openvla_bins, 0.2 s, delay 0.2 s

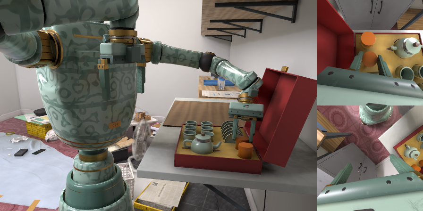R -89 -36 599, -1 97 23, 63 -17 76, 110. L 283 109 776, -24 92 -32, -91 -10 41, 42. Base. Camera 362, 1 -97 -23

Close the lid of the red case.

128 128 128 128 128 128 255 128 129 128 128 128 130 132 128 128 128
